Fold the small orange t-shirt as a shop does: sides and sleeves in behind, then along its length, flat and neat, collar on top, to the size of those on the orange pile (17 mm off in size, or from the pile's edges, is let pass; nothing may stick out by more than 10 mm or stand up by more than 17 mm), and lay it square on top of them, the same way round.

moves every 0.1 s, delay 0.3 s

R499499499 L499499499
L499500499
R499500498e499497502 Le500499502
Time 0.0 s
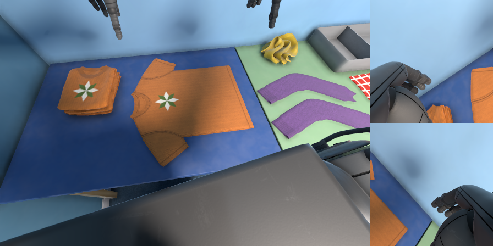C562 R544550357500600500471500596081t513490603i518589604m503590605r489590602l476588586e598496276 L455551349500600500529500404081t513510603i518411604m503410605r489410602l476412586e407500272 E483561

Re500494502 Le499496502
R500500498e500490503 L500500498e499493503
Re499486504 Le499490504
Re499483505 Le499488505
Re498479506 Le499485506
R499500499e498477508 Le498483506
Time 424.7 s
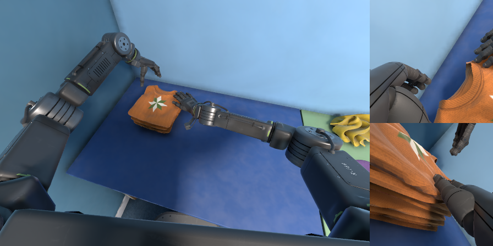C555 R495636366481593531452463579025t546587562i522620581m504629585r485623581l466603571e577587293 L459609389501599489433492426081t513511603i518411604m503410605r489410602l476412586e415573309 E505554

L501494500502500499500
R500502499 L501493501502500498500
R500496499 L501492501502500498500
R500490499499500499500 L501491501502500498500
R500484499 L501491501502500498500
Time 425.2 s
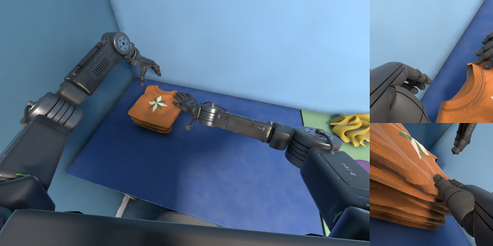C555 R495637366481593532452463579026t546587562i523621580m504630585r485623581l466603571e576587293 L459608389502600491433494426081t513511603i518411604m503410605r489410602l476412586e415573309 E505554

R499479500498499499500i500498503 L501490501502500498500
R499478499498499499500e502480511 L501490500503500498500
R498479500498498498500i500501499 L501491500
R493482502498497498500 L501492500502500498500
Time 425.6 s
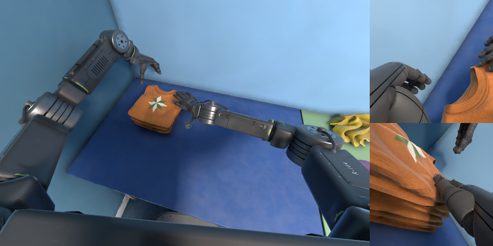C555 R495633366481593531451464580024t546587562i522619583m504629586r485623581l466603571e577585294 L459605390504600493433497426081t513511603i518411604m503410605r489410602l476412586e415573308 E505554

R487485504498496498500 L500494500
R479487507497496499500i500501499 L500495500501500499500
R473489508497495499500
R469492509498495499500
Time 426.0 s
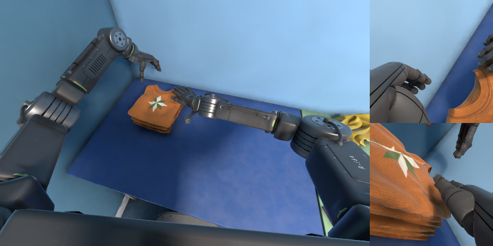C555 R494627366482594528449467579025t546587562i522620582m504629586r485622581l466603571e577579297 L460603391506600495433500426081t513511603i518411604m503410605r489410602l476412586e414572308 E505554

R469494510499495499500
R471496510499495499500
R473497509500495499500
R474498509500496500500
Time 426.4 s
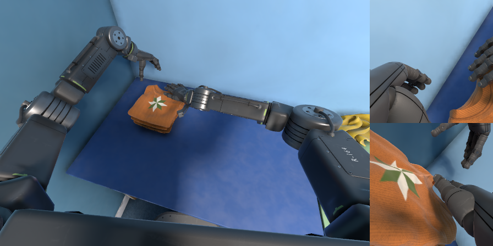C555 R485625369482595525444470577025t546587562i522621582m504629586r485623581l466603571e569575301 L459602391506600495433501426081t513511603i518411604m503410605r489410602l476412586e414572308 E505554

R476498509500496500500
R478499508500496500500
R480499508
R482499507500497500500e474491505
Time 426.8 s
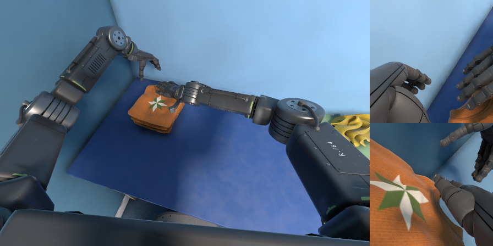C555 R477625372482596523440471575025t546587562i522621582m504629586r485623581l466603571e560573304 L459602391506600495433501425081t513511603i518411604m503410605r489410602l476412586e414572308 E505554

R484498506
R489498504500498500500
hold
hold
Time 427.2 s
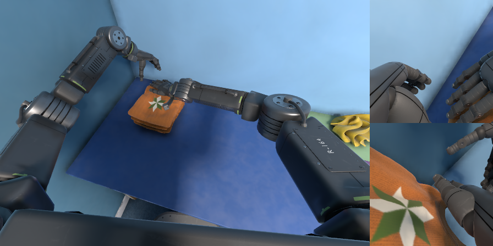C555 R471625375481596522438471573025t546587562i522621582m504629586r485623581l466603571e552570306 L459602391506600495433501425081t513511603i518411604m503410605r489410602l476412586e414572308 E505554

hold
R501499498
hold
hold
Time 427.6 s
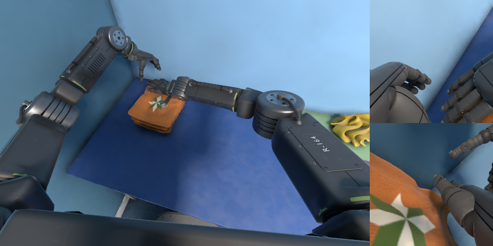C555 R469624376481596522437471572025t546587562i522621582m504629586r485623581l466603571e550569306 L460602391506600495433501426081t513511603i518411604m503410605r489410602l476412586e414572308 E505554

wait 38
R499499495
R496499491
R493500487
R492500485
R490500482501500501500
R490501481
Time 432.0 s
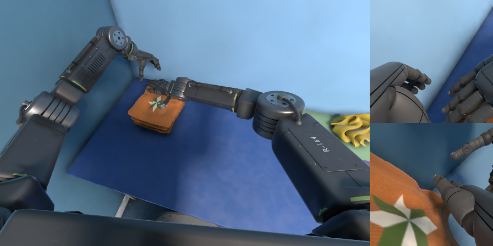C555 R468624374481596522437471572025t546587562i522621582m504629586r485623581l466603571e551570306 L459602391506600495433501426081t513511603i518411604m503410605r489410602l476412586e414572308 E505554

R489501480
R489502479
R489503478
R488504477501500501500
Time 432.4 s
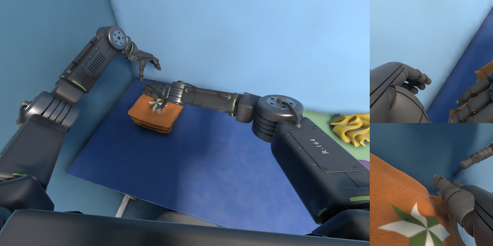C555 R465625369481595523437470572025t546587562i522621582m504629586r485623581l466603571e551573305 L459602391506600495433501426081t513511603i518411604m503410605r489410602l476412586e414572308 E505554

R488506476
R489508477
R492510482
R495512488
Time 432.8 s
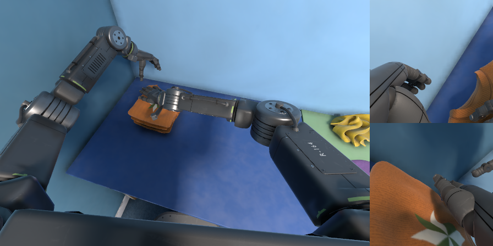C555 R461626363480595523437470572025t546587562i522621582m504629586r485623581l466603571e551577304 L460602391506600495433501426081t513511603i518411604m503410605r489410602l476412586e414572308 E505554

R498515494
R500516497
R501517498e495506497
R501515498
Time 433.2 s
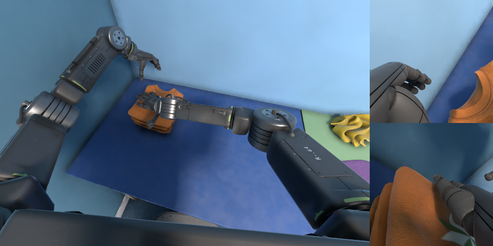C555 R458630359480595523437469572025t546587562i522621582m504629586r485623581l466603571e550581302 L460602391506600495433501426081t513511603i518411604m503410605r489410602l476412586e414572308 E505554

R501511498
hold
hold
hold
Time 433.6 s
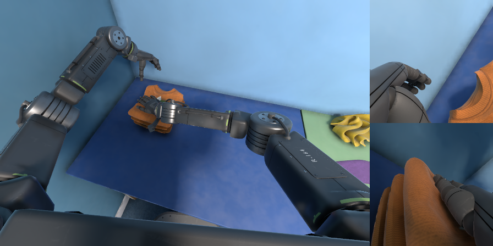C555 R458635359480595523437469572025t546587562i522621581m504629586r485623581l466603571e549583301 L460602391506600495433501426081t513511603i518411604m503410605r489410602l476412586e414572308 E505554

Rr500500499
hold
Rr500500499
Rm499500500r500501498
Rr500501498
Rr500501497
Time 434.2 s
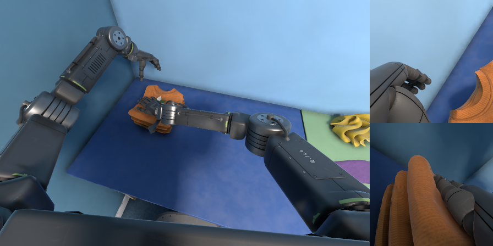C555 R458635359480595524438469572025t546587562i522621581m503629586r485622582l466603571e549583301 L459602391506600495433501426081t513511603i518411604m503410605r489410602l476412586e414572308 E505554

Ri501499500r500501497
Rr500502496
Rr500502494
Rm501500500r500503493
hold
Rr500499501
Ri500500501m500499501r500498505l501500501
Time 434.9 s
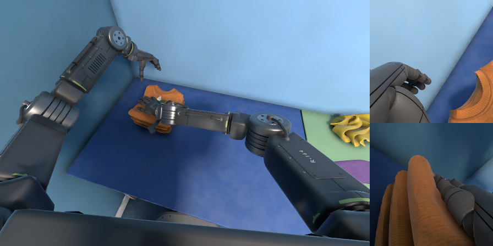C555 R458636359480595524438469572025t546587562i523620581m503629585r485624577l466603571e549583301 L460602391506600495433501426081t513511603i518411604m503410605r489410602l476412586e414572308 E505554

hold
Ri499500500r500498503
Rr500498503l500499500
Rr500498503
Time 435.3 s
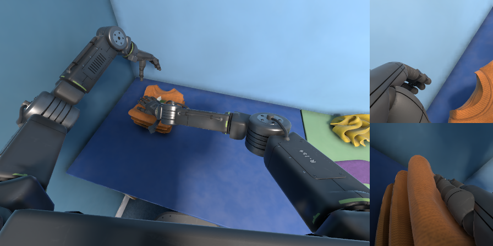C555 R458636359480595523438469572025t546587562i523621581m504629585r485624579l467604571e549583301 L460602391506600495433501426081t513511603i518411604m503410605r489410602l476412586e414572308 E505554

Rr500498503
hold
Rr500498503
Rm499499500l500500501
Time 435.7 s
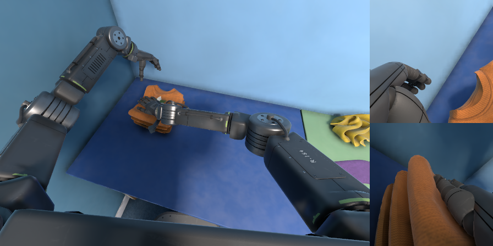C555 R458636359480595524438469572025t546587562i522620581m504629586r485623581l467603571e549583301 L459602391506600495433501425081t513511603i518411604m503410605r489410602l476412586e414572308 E505554

Rr501497503
hold
Rm500500501r501498502
Rm500499502r501498501
Rm500500501
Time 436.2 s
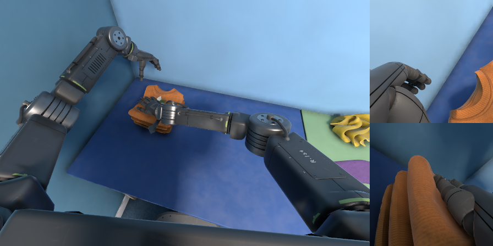C555 R458635359480595524438469572025t546587562i522621581m503628585r485622582l467603572e549583301 L459602391506600495433501426081t513511603i518411604m503410605r489410602l476412586e414572308 E505554

hold
Rl500500499
Rr500498503
Rm501499500
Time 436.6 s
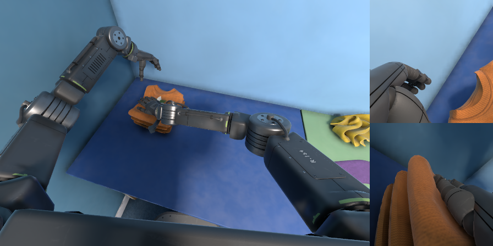C555 R458636359480595524437469572025t546587562i522621581m503629586r485621581l467603572e549583301 L460602391506600495433501426081t513511603i518411604m503410605r489410602l476412586e414572308 E505554

hold
Rl500500501
hold
hold
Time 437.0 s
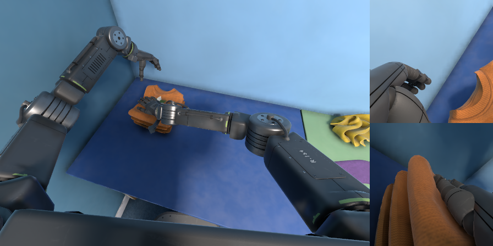C555 R458635359480595524437469572025t546587562i522621581m504629585r485622582l467603571e549583301 L460602391506600495433501426081t513511603i518411604m503410605r489410602l476412586e414572308 E505554

Rm500500501
hold
hold
hold
hold
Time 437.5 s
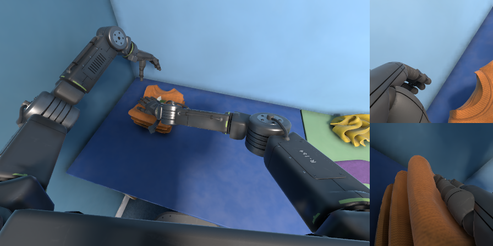C555 R458635359480595524438469572025t546587562i522621581m504629585r485622582l467603572e549583301 L460602391506600495433501426081t513511603i518411604m503410605r489410602l476412586e414572308 E505554

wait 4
Rm499500500
hold
Rr500499502
Rm500499500
hold
Rr500499501
hold
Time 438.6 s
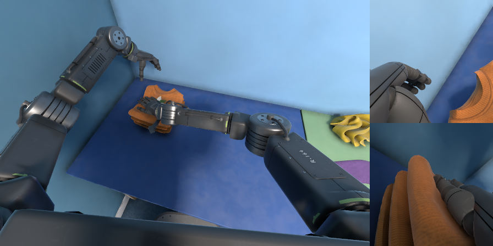C555 R458635359480595524438469572025t546587562i522621581m503629585r485622582l467603572e549583301 L460602391506600495433501426081t513511603i518411604m503410605r489410602l476412586e414572308 E505554

Rm500500501
hold
hold
Rr499500499
hold
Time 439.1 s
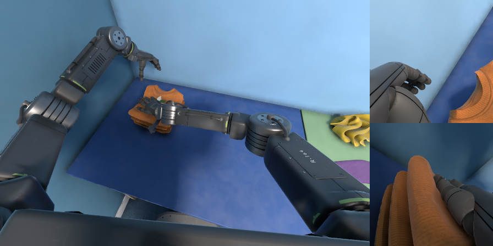C555 R458635359480595524438469572025t546587562i522621581m503629585r485621583l467603572e549583301 L459602391506600495433501426081t513511603i518411604m503410605r489410602l476412586e414572308 E505554

hold
Rr500500499
Rr500500498
Rr500500498
Rr500500497
Rr499501496
Rr499502495
Rr500500498
Rr500501498
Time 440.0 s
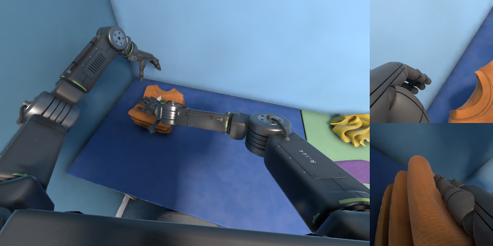C555 R458636359480595524437469572025t546587562i522621581m503629586r485622580l467603572e549583301 L460602391506600495433501426081t513511603i518411604m503410605r489410602l476412586e414572308 E505554

Rr500501500
Rr500499504
Rm501500500l500500499
hold
Rr500498503
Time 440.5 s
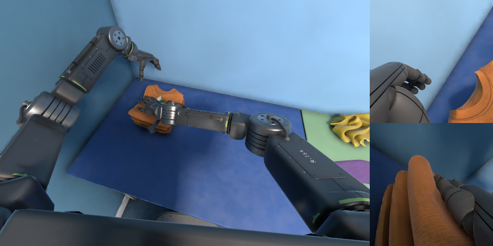C555 R458636359480595524437469572025t546587562i522621581m503629586r485624577l467603572e549583301 L460602391506600495433501426081t513511603i518411604m503410605r489410602l476412586e414572308 E505554

hold
Rr501498502l500500501
Rm500499500
Rr501498502
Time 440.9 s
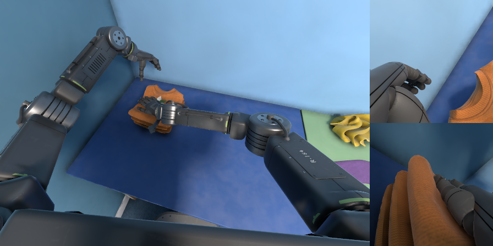C555 R458636359480595524437469572025t546587562i522621581m504629585r485623581l467603571e549583301 L460602391506600495433501426081t513511603i518411604m503410605r489410602l476412586e414572308 E505554

R500501499
R500502499m499500501
R500500499m499499502
R501495499m500500501l500500499
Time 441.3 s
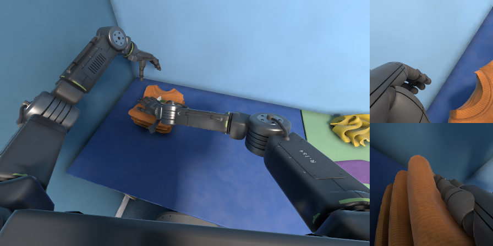C555 R458636359480595524438469572025t546587562i522621581m504629585r485622581l467603572e549583301 L460602391506600495433501426081t513511603i518411604m503410605r489410602l476412586e414572308 E505554

R501490499
R501485499
R501483499r500498502l500500501
R501483498r499500500l500500501
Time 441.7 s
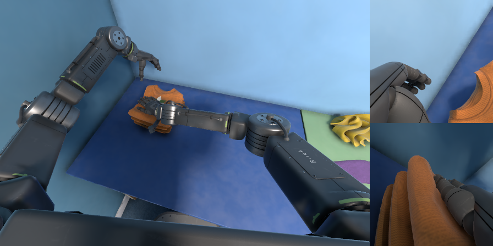C555 R458635359480595524438469572025t546587562i522621581m504629586r485622582l467603571e549583301 L459602391506600495433501426081t513511603i518411604m503410605r489410602l476412586e414572308 E505554

R501485497500498500500r500501499
R501487495501496501500l500500499
R502490491501493501500r500501499
R502492486502489502500
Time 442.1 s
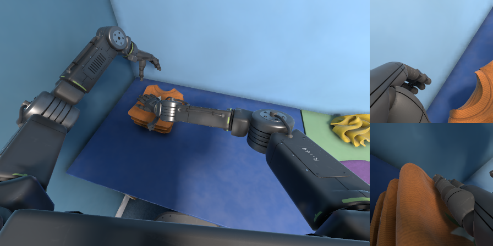C555 R458630358480595523437469571025t546587562i522620581m504629586r485621583l467604572e550580302 L460602391506600495433501426081t513511603i518411604m503410605r489410602l476412586e414572308 E505554

R503494482502486502500l500501499
R502496480502484502500
R502500480502483502500
R501503480501482502500l499501498
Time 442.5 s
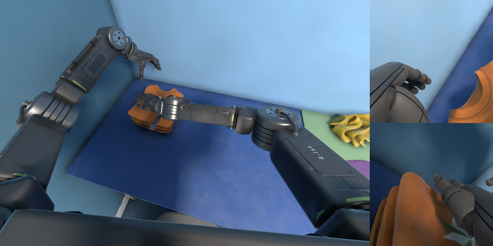C555 R458627355476594523431467565025t546587562i522620581m504629586r485622582l467602573e554579303 L460602391506600495433501426081t513511603i518411604m503410605r489410602l476412586e414572308 E505554

R501506482501484502500
R501507486501487502500
R501510491l500501499
R501512495500496501500
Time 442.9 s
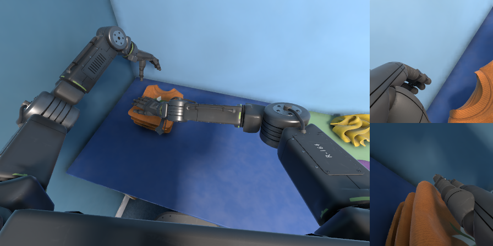C555 R458628350471593520421464551025t546587562i522620581m504629586r485622582l466603572e557575304 L459602391506600495433501426081t513511603i518411604m503410605r489410602l476412586e414572308 E505554

R501514497
R501515497l500501498
R501516498
R501516498
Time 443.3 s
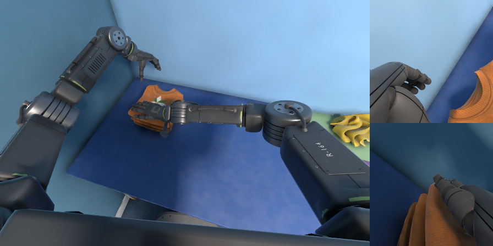C555 R458632348468593518419463545025t546587562i522620581m504629586r485622582l466604571e558576304 L459602391506600495433501426081t513511603i518411604m503410605r489410602l476412586e414572308 E505554

R501512499l500501499
R501508499
hold
Ri501499502l500501498
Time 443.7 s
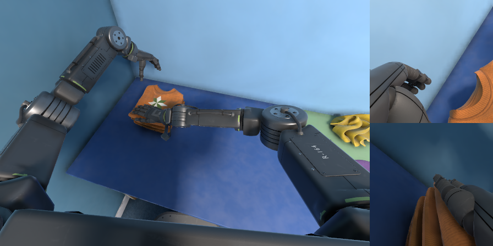C555 R458636348468593518419463545026t546587562i522621580m504629585r485622581l467603572e557579303 L459602391506600495433501426081t513511603i518411604m503410605r489410602l476412586e414572308 E505554

Ri501498503m500498502r500498502
hold
Rm500497502l499501498
Ri501497503r500498503l499501498
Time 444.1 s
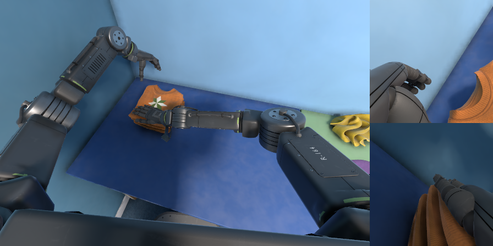C555 R458637348467593519419462545027t546587562i522622579m504630584r485623580l467604571e556580302 L459602391506600495433501426081t513511603i518411604m503410605r489410602l476412586e414572309 E505554

Ri501497504m500497503l499501498
Rr501497503l499501497
R501497498m500497504l499501497
R501492498l499502496
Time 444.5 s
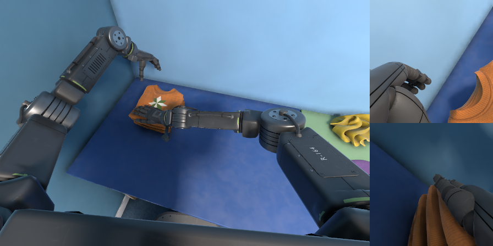C555 R458637348467593519419462545026t546587562i523621580m504629584r485623581l466603572e557580302 L459602391506600495433501426081t513511603i518411604m503410605r489410602l476412586e414572309 E505554

R500486498r500497503l499502495
R500482498l500502497
R501481498m499500501r500499501l500501499e502481507
R503483498i500500499m500502499r500502499e503483506
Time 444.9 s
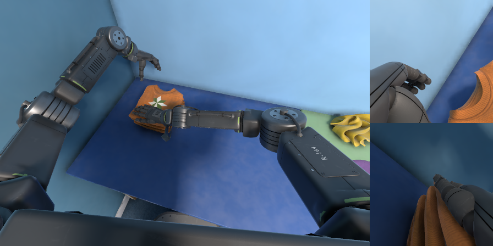C555 R458635348468593518419463545024t546587562i523620583m504627587r486621583l466604571e557579303 L459602391506600495433501426081t513511603i518411604m503410605r489410602l476412586e414572308 E505554

R509486496i499501498m500502498r500502498
R515490492m500502498
R523493489m500502497r500501498
R528494486i500501499m500502498r500502497
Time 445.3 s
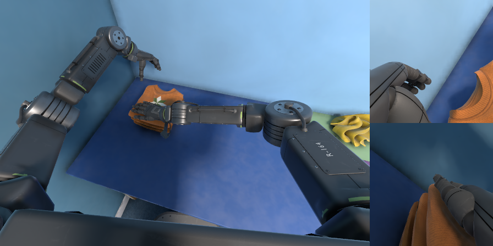C555 R459630347468593518419463545024t546587562i523619583m504628587r485622582l466605570e559574304 L459602391506600495433501426081t513511603i518411604m503410605r489410602l476412586e414572308 E505554

R531497486r500502497
R532499485m500499501
R531502485m500499501
R530503486
